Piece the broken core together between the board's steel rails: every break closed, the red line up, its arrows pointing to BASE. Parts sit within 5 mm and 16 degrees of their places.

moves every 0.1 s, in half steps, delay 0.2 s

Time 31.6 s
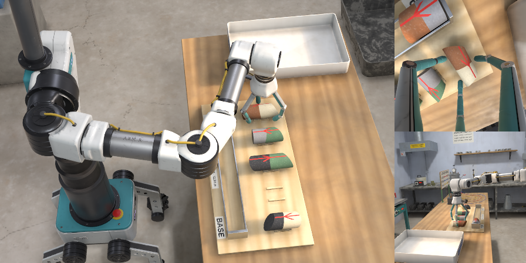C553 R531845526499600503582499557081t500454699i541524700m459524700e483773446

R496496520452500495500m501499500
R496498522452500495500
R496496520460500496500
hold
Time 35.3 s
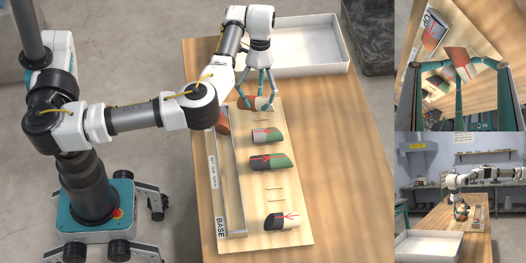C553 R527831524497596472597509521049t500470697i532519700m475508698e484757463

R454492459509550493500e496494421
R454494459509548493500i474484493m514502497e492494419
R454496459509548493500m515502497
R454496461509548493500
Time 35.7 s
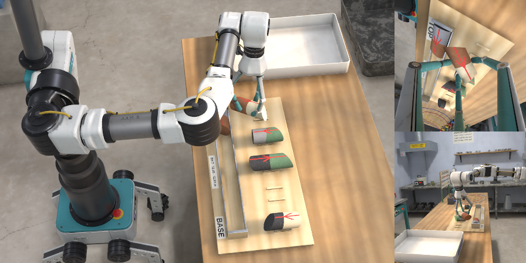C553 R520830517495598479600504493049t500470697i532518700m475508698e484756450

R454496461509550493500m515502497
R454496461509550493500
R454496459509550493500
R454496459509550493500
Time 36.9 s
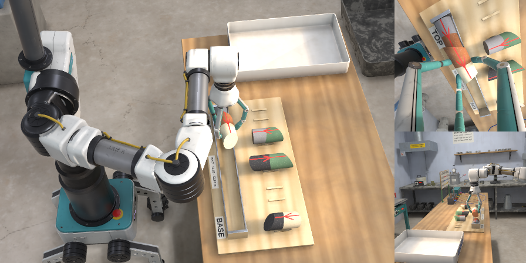C553 R500830499498600499562500422049t500470697i533518700m476509698e473756413

R494494499m515504497e495500491
Re497500494
hold
R498496502
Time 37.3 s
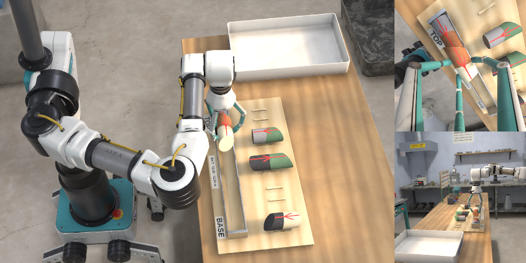C553 R499830498499600500557500418049t500470697i534518700m476509698e472756411

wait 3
R498496502
hold
R498496502500500498500
hold
hold
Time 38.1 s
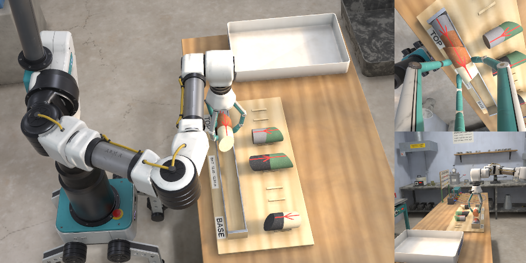C553 R499831498499600500557500418049t500470697i534518700m476510698e472756411

hold
R496498500501498494500
R494502497503496488500
R490504497504496484500
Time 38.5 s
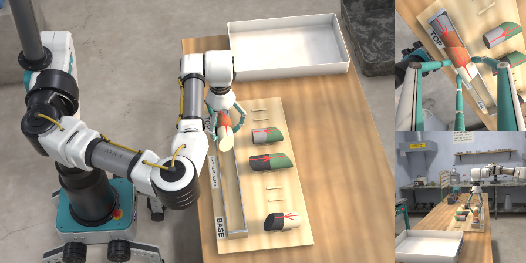C553 R499831498499600500557500418049t500470697i534518700m476510698e472757411

R490508497504496484500
R492518497503498488500
R494530497
R496538498t500505499i472485492m515504497
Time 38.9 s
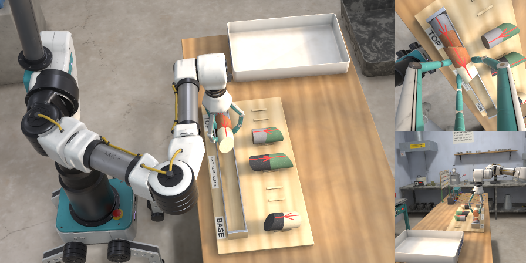C553 R498832498507600502558497419049t500470697i534518700m476510698e470758408

R498540498
R498536500
R498530500e498514498
R498520504
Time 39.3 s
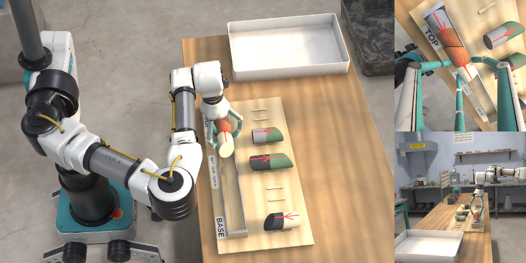C553 R498838497509600503559497419049t500470697i534518700m476510698e470762407

R498516504
R497510506
R497508506t500504500i479489495m509500498
Rt500501500i493496499m504501500
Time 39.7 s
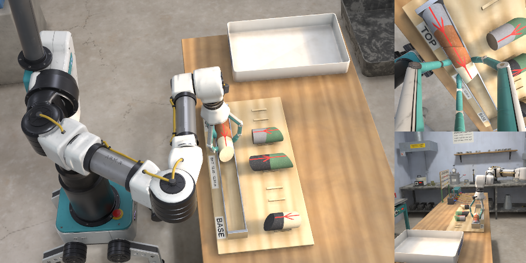C553 R498844497509600503559497419049t500470697i534518700m476510698e470764407

Rt500499500i501500500m500501500
Rt500498500i501500500m499501500
Rt500498500i501500500m498501501
Rt500497500i501500500m497501501
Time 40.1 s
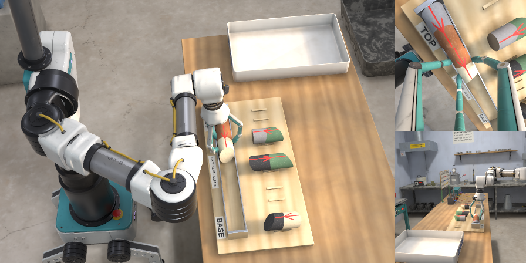C553 R498844498509600502559497419052t500469698i536519701m476510697e470764407

Rt500493500i504502499m493505501
R498502502t500489501i506504499m484511502
Ri503503499m482514502
Rt500495501i500501499m483514502
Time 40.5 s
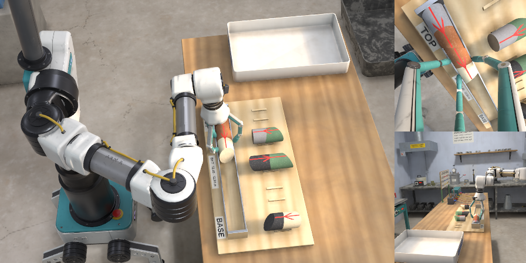C553 R498844498509600503559497419060t500463698i538521700m473512697e470764407

Ri497499500m485512502
Rt500499501m488509502
Rt500497501i502501500m486509502
R498502498t500496500m486508501
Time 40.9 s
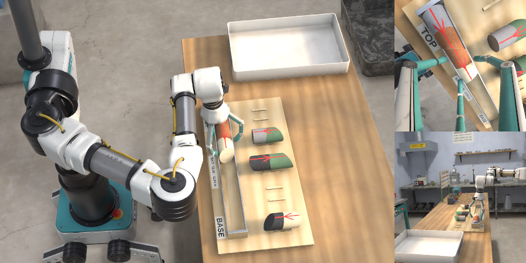C553 R498844498509600502559497419076t500456699i540522699m462522698e470764408

R498498500m496502500
Rt500499500i501501500m507495500
R498494502m509494500
Rm506495500
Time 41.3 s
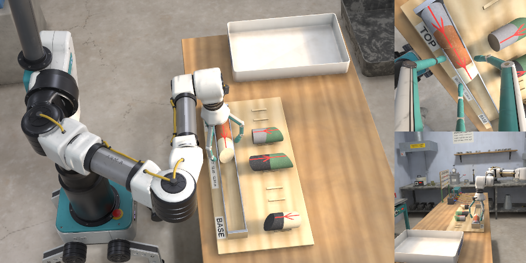C553 R498844498509600503559497419089t500452699i541523700m450530700e470764407

hold
hold
R498486502m501500500
R498474502
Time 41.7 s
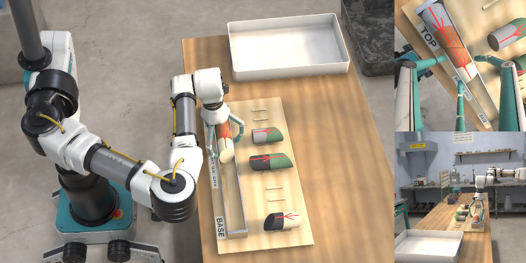C553 R498844498509600503559497419083t500452700i541524700m458524700e470764407

R498458502
R498450500
R503448492498492500500
R510450483498482502500
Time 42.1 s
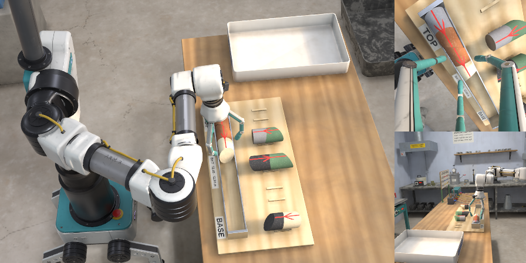C553 R498839498509600503559497419083t500452700i541524700m458524700e470762407

R519460468498470502500
R527474455498460502500
R535486439498454502500e468494456
R542492426496452502500
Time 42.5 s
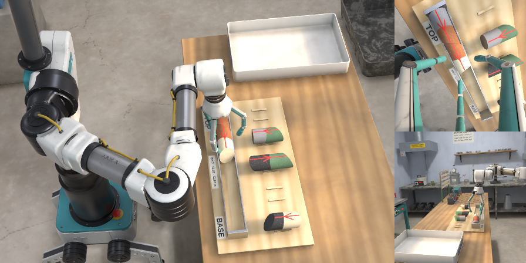C553 R501832493508600503569497428083t500452700i541524700m458524700e467759404

R547496418496452502500
R549498417496452502500
R549500417498450502500
R547500416496450502500
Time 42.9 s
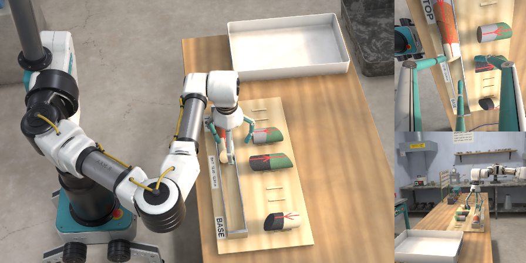C553 R509831480506600503586496450083t500452700i541524700m458524700e462759396

R547500416496450500500
R547498416496450500500
R549498415496450500500e478504478
R549498415496450502500e482500482
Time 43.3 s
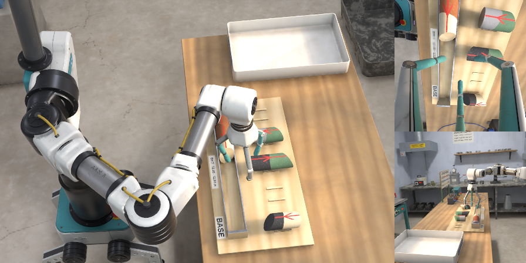C553 R517832466505600503597496476083t500452700i541524700m458524700e457760391

R549498415496452502500e485500486
R549498417496452502500e491502491
R547498416496452500500e491504491
R547500416496450500500e496504496
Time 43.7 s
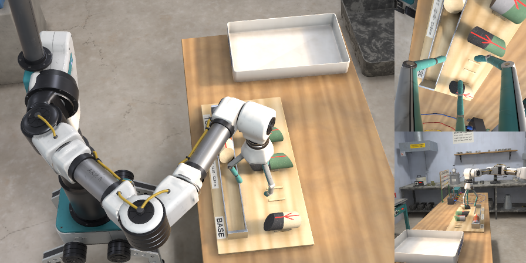C553 R525832452502600503600497504083t500452700i541524700m458524700e455760389

R549498417496450500500
R547498418496450502500
R542498426496450502500
R537498438496452502500
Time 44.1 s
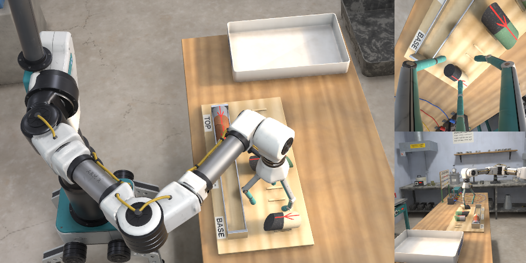C553 R534832438501600502595498532083t500452700i541524700m458524700e454761388

R527498451496458500500
R520498464498468500500
R510498479498480500500
hold
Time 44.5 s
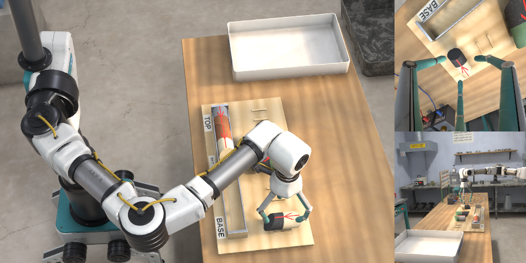C553 R539832428500600501584500554083t500452700i541524700m458524700e455761389

hold
hold
hold
hold
hold
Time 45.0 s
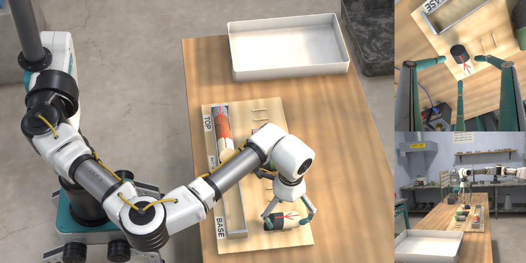C553 R540833427500600500582500558083t500452700i541524700m458524700e455761389

R498494502
hold
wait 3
R498514502
R498530502
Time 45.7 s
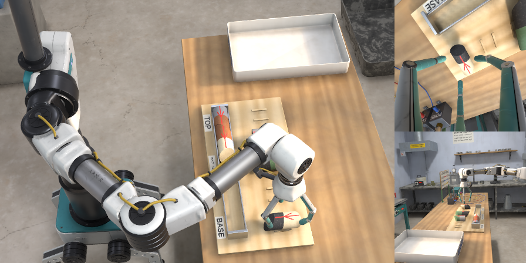C553 R540832427500600500582500558083t500452700i541524700m458524700e455761389

R498546502
R500548502e504516502
R498544504
R497538506i499500500
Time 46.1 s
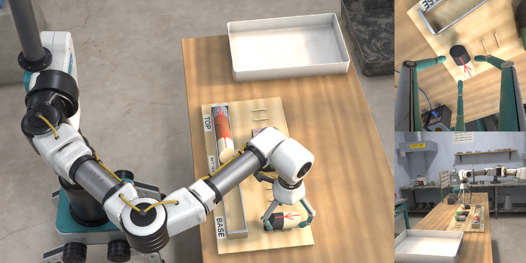C553 R540837427500600500582500558083t500452700i541524700m458524700e455763389

R497528508t500505499i494496499m506496499
R497518510t500501500i499499500m501499500
R499508510
hold
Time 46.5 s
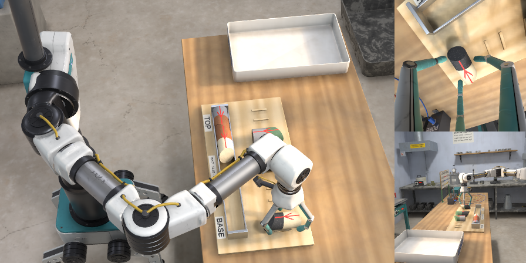C553 R540844427500600500582500558075t500455699i538522699m462522699e456765389

hold
hold
Rt500503500i497499500m503499500
Rt500505500i496498500m505498500
Rt500505500i496498500
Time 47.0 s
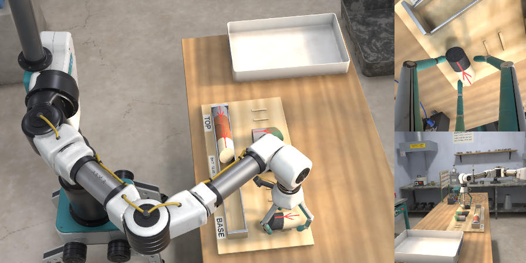C553 R540845428500600500582500558079t500454700i539523700m460523700e456766390

Rt500499500i496497500m505498500
Ri496497500m505498500
Ri496497500m505498500
Ri495498500m500500499
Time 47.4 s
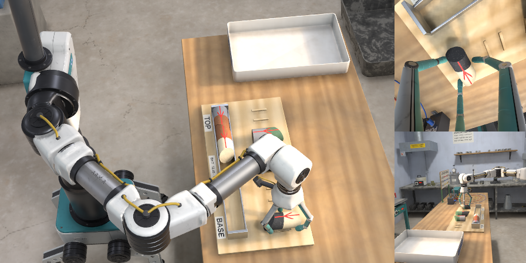C553 R540845428500600500582500558071t500455700i534519700m464521700e456766390

Ri495498500
Ri495498500
Rt500503500m504499500
Rt500509498i490494497m512494498
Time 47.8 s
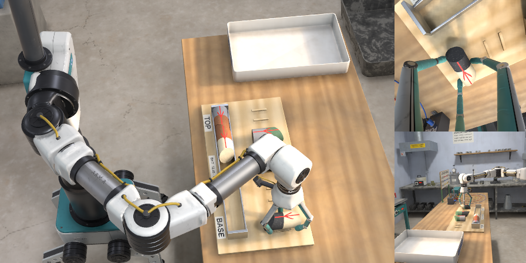C553 R540845428500600500582500558069t500455700i530517700m463520699e456766390

Rt500515497i482489494m520490496
R498496502t500516497i479488493m521489495
R498490502t500516498i476486494m521492496
R498480502i475485493m517497497
R498466504500494500500t500512498i477485493m516501497
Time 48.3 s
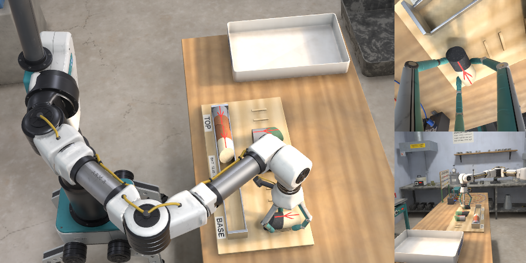C553 R540845428500600500582500558056t500462698i530518699m471511697e456766389

R496452504500484498500t500508499i476484493
R493440509500470498500m516503498
R486434517500460500500
R479440528500454500500t500508498m516504497
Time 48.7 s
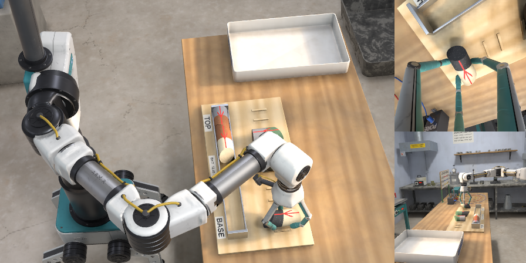C553 R540840428500600500579500562052t500467698i531518700m473510698e455764389

R472448539500452502500e498482500
R465462551500452500500m517504497e498482500
R457474560500450500500
R453484565500450500500
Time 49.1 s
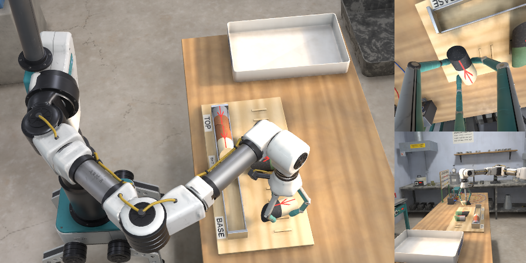C553 R537832433500600500560499580052t500467698i532518700m474511698e455761389

R451490567500450502500t500508498i473485492m514495496
R451494567500452502500
R450496569500452502500
R450496569502450500500
